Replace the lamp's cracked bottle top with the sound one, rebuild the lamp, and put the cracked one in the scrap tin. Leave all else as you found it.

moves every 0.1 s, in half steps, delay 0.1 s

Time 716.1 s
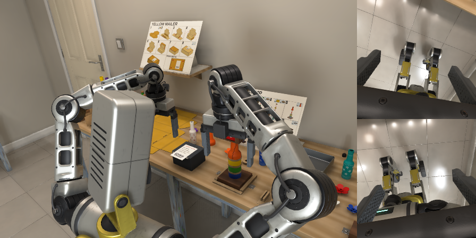C526 R522605393500600500584500445110e545585334 L473615456500600500584500446110e404578439

hold
R500496500 L500496500
R500486500e500486500 L500486500e500486500
R500472500e500470500 L500472500e500470500
R500462500e500460500 L500460500e500460500
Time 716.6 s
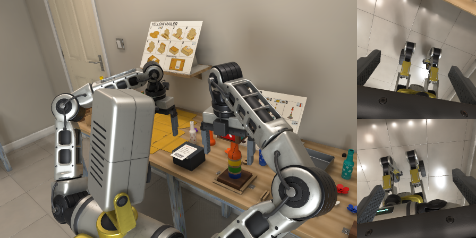C526 R522603393500600500584500445110e545584334 L473613456500600500584500445110e405577439

R500452500e499458502 L500452500e503458499
R500448500e498456503 L500450500e503458499
R500456500e499458502 L500456500e500458500
R500460500e500460500 L500460500e500458500
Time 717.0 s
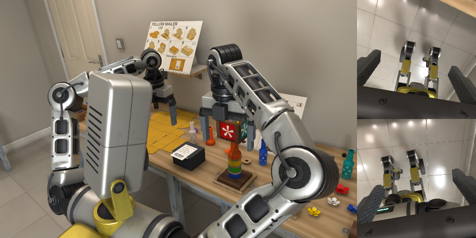C526 R522592393500600500584500445110e544574335 L473602456500600500584500446110e405567439

R500462500e500460500 L500460500e500460500
R500460500e500460500 L500460500e500460500
R500460500e500460500 L500462500e500460500
R500460500e500460500 L500460500e500460500
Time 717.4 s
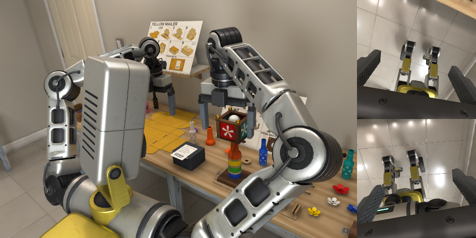C526 R522584393500600500584500445110e544565335 L473593456500600500584500446110e405559439

R500460500e500460500 L500458500e500460500
R500462500e500460500 L500462500e500460500
R500462500e500460500 L500464500e500460500
R500464500e501462498 L500466500e499460502
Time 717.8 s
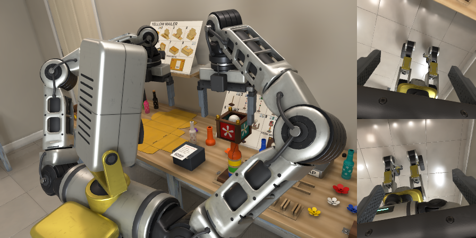C526 R521575393500600500584500445110e544557335 L473585456500600500584500445110e405550439

R500474500e505464496 L500472500e496462502
R500488500e504480498 L500486500e496478502
hold
hold
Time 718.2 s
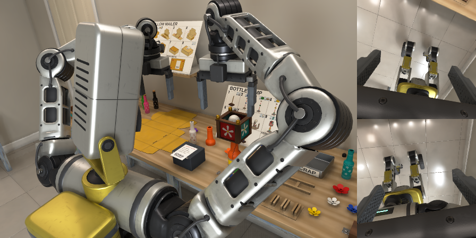C526 R521571393500600500584500445110e545550334 L473580456500600500584500446110e404542440

hold
hold
R520514498507496497500 L519514488500488500500e512504507
R542530498513492494500 L539528475500474500500e526504507
R565548493519486493500 L562540461500464500500e545498492
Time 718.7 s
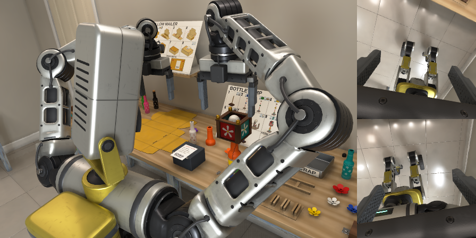C526 R523571393501600502584500446110e546551333 L474581455500600500586500449110e405543440

R576558491523482489500 L574542452500458500500e561500489
R581562491526482488500 L582538447500456500500e573506489
R581562494526482488500 L586532445500460500500e579506479
R581560494526482488500e541602450 L587524443500464500500e582506466
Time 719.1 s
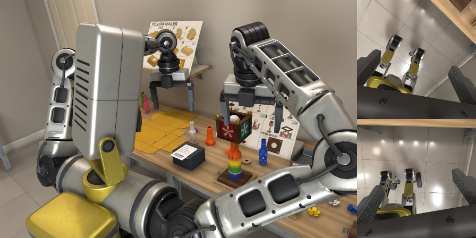C526 R538583391507598519590502457110e556565322 L489590445500600500597500476110e418543438

R577558494525484487500 L584518444498466499500e581508461
R561546493520488491500 L570512456498474499500
R541530495513490494500 L548508468500482500500
R520516498507494497500 L524504484
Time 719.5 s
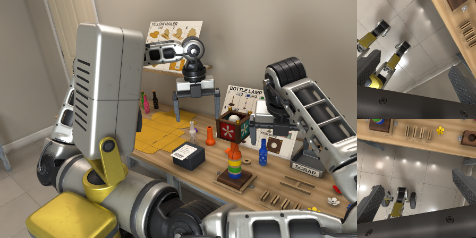C526 R555596390512592537595501468110e562585311 L507594434499600500600501501110e435545430

hold
L499500502499500497500
R500498500
L500498500500500500500
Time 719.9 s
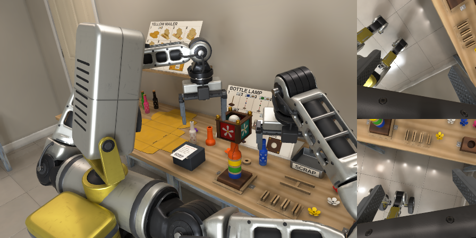C526 R557598390512591540596500471110e562589309 L510595432500600500600500505110e438546429

hold
hold
B501500500
B507500500
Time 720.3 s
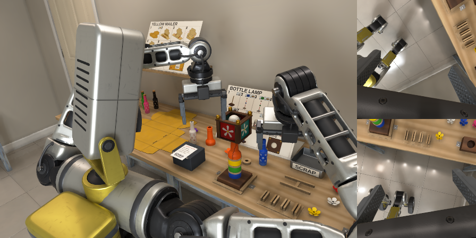C526 R557598389512591540596500471110e562589309 L510595432500600500600500505110e438546429

B519500500
B532500500
B544500500
B553500500
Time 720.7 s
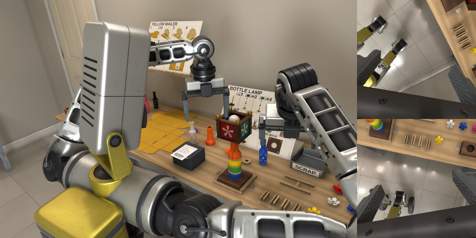C526 R561598395512591540596500471110e566589315 L514594438500600500600500505110e442546435

B560500500
B562500501
B561500501
B556500500
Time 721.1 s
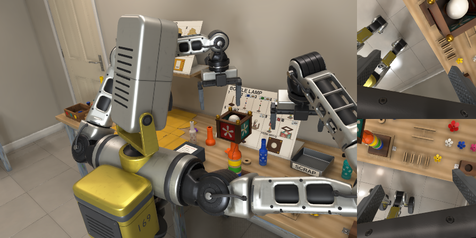C526 R575598417512591540596500471110e580589337 L527595459500600500600500505110e456546456

B549500500
L499500497 B540500500
R498498499501500498500 B528500500
B515500500
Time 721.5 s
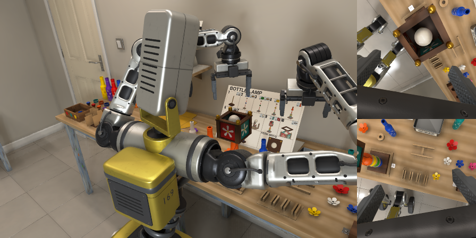C526 R587598436512591540596500471110e592589355 L540595478500600500600500505110e468546475

R498498496
hold
hold
hold
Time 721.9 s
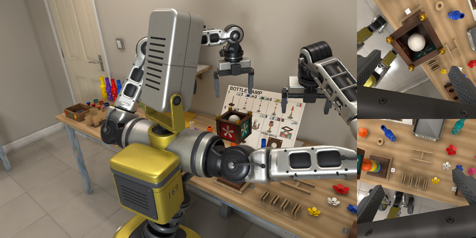C526 R589598439513591540596500471110e594589358 L541595481500600500600500505110e470546478

hold
hold
hold
L500520500500500500460
L499542502500500500460
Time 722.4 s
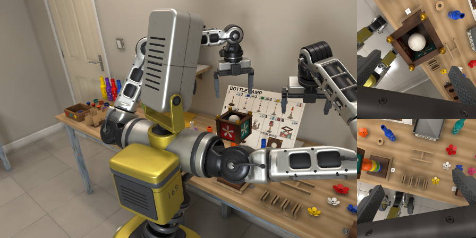C526 R589598439513591541596500471110e594589358 L541595481500600500600500505110e470546478

L501554503500500500460
L501554503500498500479
L501554503
L499554502e503504507
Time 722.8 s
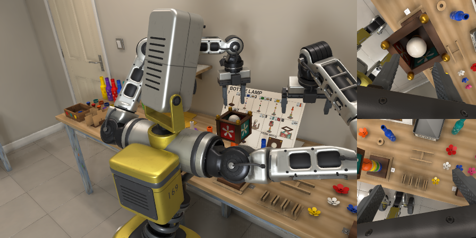C526 R589598439513591541596500471110e594589358 L542605481500600500600500505053e470548481

L499548502e503504502
L500538500
L500534500
L500534500
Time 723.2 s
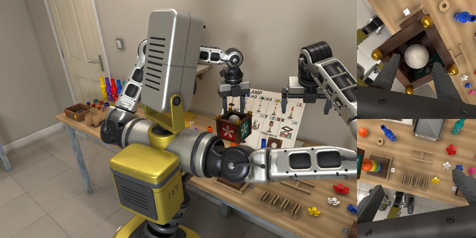C526 R589598439512591541596500471110e594589358 L542616481500600500600500506053e470549482

L500534500
L500530500
L500518500
L500506500
